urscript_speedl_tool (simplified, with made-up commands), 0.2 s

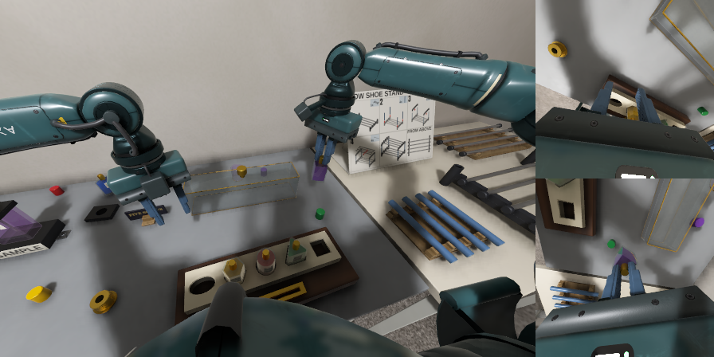R 142 262 384, 0 100 0, -65 0 76, 14. L -198 297 234, 5 100 -6, 82 0 58, 41. Base. Camera 460, 0 66 75, 100 0 0

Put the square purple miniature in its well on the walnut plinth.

right: speedl(in_tool([0.092, -0.088, -0.007, 0.00, 0.01, 0.69]), a=5)
right: rq_move(254)
left: speedl(in_tool([0.170, -0.169, -0.027, -0.02, 0.06, -0.48]), a=5)
left: rq_move(159)
set_base([0.000, 0.000, 0.00])
